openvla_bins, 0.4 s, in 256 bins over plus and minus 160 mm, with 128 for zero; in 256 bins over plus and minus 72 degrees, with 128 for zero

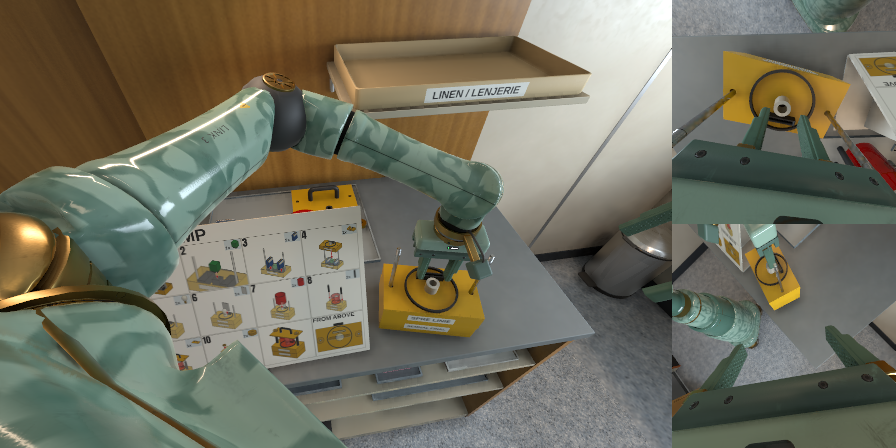R 427 46 413, -47 47 75, 36 -67 65, 110. L 190 94 573, -1 68 73, -100 -7 6, 40. Base. Head 39 46. Camera 618, 0 -69 -72

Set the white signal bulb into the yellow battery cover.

128 128 128 128 128 128 255 96 66 128 143 117 121 127 128 128 128 128 128
